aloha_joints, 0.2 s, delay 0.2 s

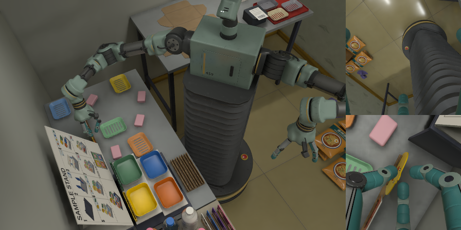R joints 19 68 -10 90 116 -103 77, 448 -499 159, 22 28 -93, 76 -65 -1, 20, tips 0 -18 146, 15 9 146, -16 9 147. L joints 113 73 -86 124 -121 137 -41, 343 359 379, 0 0 -100, 72 -70 -1, 142, tips 0 82 147, 71 -41 147, -71 -41 147. Torso joints 454. Base. Camera 1030 209 1419, -52 -25 -82, -38 92 -4
[1.966, 1.269, -1.499, 2.164, -2.116, 2.392, -0.720, 1.00, 0.000, 0.082, 0.147, 0.071, -0.041, 0.147, -0.071, -0.041, 0.147, 0.338, 1.182, -0.172, 1.563, 2.030, -1.805, 1.340, 0.14, 0.000, -0.018, 0.146, 0.015, 0.009, 0.146, -0.016, 0.009, 0.147, 0.454, 0.000, 0.000, 0.000]

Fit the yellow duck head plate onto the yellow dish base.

[1.968, 1.269, -1.499, 2.164, -2.117, 2.394, -0.721, 1.00, 0.000, 0.082, 0.147, 0.071, -0.041, 0.147, -0.071, -0.041, 0.147, 0.243, 1.110, -0.078, 1.419, 1.972, -1.726, 1.121, 0.14, 0.000, -0.018, 0.146, 0.015, 0.009, 0.146, -0.016, 0.009, 0.147, 0.453, 0.000, 0.000, 0.000]
